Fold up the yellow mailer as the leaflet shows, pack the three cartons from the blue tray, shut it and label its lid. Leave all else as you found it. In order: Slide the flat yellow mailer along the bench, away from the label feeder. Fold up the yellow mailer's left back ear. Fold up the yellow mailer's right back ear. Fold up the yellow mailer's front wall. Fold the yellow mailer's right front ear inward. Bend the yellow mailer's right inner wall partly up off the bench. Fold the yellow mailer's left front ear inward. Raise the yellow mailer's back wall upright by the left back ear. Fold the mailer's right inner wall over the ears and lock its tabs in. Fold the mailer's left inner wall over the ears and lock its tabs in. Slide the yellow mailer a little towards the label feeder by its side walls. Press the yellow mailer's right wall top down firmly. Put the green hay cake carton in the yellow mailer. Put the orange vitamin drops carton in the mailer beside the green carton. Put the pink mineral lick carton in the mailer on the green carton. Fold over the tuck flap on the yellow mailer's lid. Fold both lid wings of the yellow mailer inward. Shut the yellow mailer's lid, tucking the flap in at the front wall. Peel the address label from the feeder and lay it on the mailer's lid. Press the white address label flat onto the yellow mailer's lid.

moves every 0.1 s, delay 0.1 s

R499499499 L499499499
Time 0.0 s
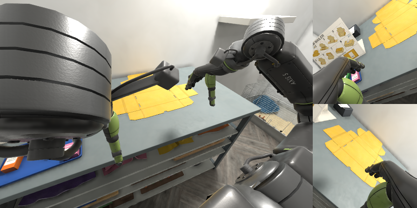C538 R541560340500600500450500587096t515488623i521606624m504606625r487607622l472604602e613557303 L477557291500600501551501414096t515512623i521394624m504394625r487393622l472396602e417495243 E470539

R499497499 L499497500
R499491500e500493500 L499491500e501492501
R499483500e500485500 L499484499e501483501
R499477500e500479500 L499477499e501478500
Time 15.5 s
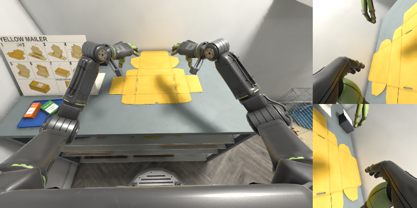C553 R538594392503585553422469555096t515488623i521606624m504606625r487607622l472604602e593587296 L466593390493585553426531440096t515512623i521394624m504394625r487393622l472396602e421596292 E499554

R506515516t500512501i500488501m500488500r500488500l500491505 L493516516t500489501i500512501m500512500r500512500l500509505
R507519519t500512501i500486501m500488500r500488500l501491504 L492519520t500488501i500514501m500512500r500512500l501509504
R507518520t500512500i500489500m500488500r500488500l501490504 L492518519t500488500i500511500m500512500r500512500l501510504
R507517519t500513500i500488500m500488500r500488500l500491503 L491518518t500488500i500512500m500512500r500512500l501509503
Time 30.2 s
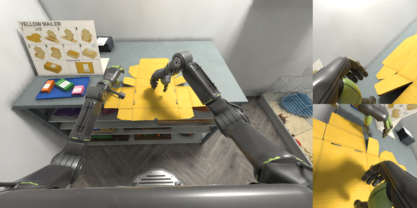C553 R508621366506600500413505549045t515516624i521577625m504577625r488578622l472580610e568595299 L451619387507574567476567429046t515484624i521423625m504422625r488422622l473420610e425618266 E499554

R500498503 L500499503 B496499500
R500499502 L500499502 B497500500
hold
L500499500
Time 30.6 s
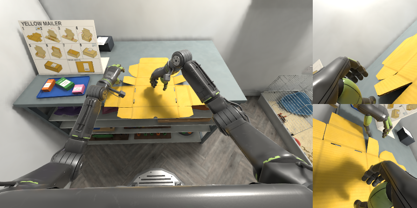C553 R508621368506600500413505549045t515516624i521577625m504577625r488578622l472580610e567594300 L450619389507574567476567429046t515484624i521423625m504422625r488422622l473420610e424617267 E499554

hold
hold
hold
R504506496
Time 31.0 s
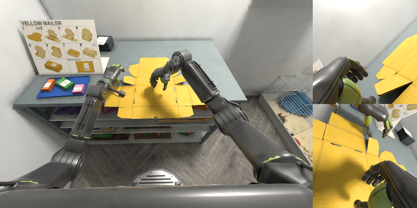C553 R508621368506600500413505548045t515516624i521577625m504577625r488578622l472580610e567594300 L450619389507574567476567429046t515484624i521423625m504422625r488422622l473420610e425617267 E499554

R507512493 L501500499
R506514495501500500500 L502507497502498500500
R503512498 L505513495504497499500
R501511499 L511510497503498499500
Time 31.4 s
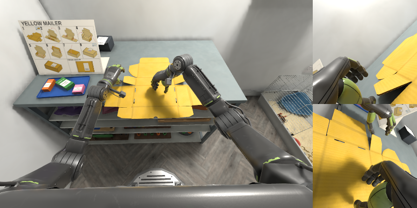C553 R510626367506600501413505549045t515516624i521577625m504577625r488578622l472580610e569597298 L451620389506573568477568430046t515484624i521423625m504422625r488422622l473420610e426618266 E499554

R500510499 L516502500
R501508498 L517494501499500500500
R502508498i500503501 L516488503498501500500
L516482505496503500500e499492516
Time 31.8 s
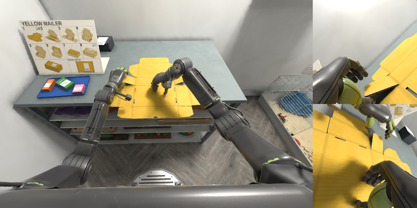C553 R509628367505600502413503549044t515516624i521575625m504577625r488578622l472580610e569598297 L457622389505571570479569431046t515484624i521423625m504422625r488422622l473420610e433620266 E499554

Ri501504501 L517479506493505500500e487486522
L518481507491508500500t500499500e485482526
Ri501505501 L522485507491510500500e490481527
L525491507491510500500t500498500
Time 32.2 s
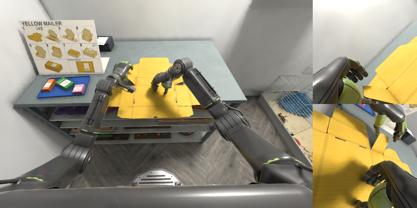C553 R509628368504600502413503549044t515516624i521575625m504577625r488578622l472580610e569598297 L464614391510578562473562426048t515485624i521423625m504422625r488422622l473420610e430615275 E499554

Ri501506501 L526496507491511500500t500497500
Ri500507501 L526501506492511500500
L525505504493511500500t501497501
Ri500507501 L524509502493510500500
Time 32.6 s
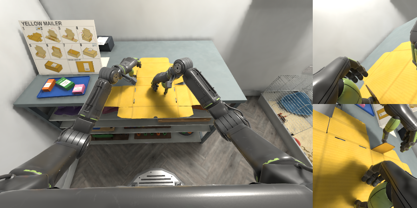C553 R509628368504600502413503549044t515516624i521575625m504577625r488578622l472580610e569598297 L475613394519585549461552424047t514484624i521423625m504422625r488422622l473420610e429607285 E499554

Ri501508501 L522514502494509500500t502498500
L519519501496507500500
Ri501508501 L515519500497505500500t502499500
Ri500509501 L508512499t502500500
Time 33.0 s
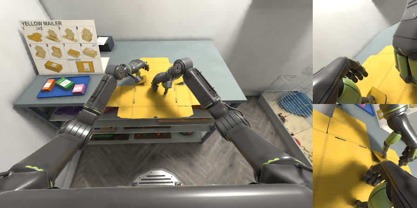C553 R509628368504600502413503549045t515516624i521575625m504577625r488578622l472580610e569598297 L484618394524589539451546426045t514482625i521423625m504422625r488422622l473420610e432602291 E499554

L500501500t501501500
L491489499
L482476498499500501500t501502500
Ri500509502 L474473497497499502500t500502500
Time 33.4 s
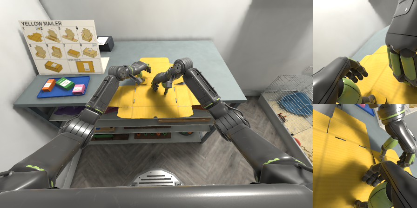C553 R509628367504600502413503549045t515516624i521576625m504577625r488578622l472580610e569598297 L486620394525590536449544426044t516482624i521423625m504422625r488422622l473420610e432602291 E499554

Ri501510502 L470478497495498503500
L467485499493498504500t499501500
L467489501493498505500
L478495501495499504500
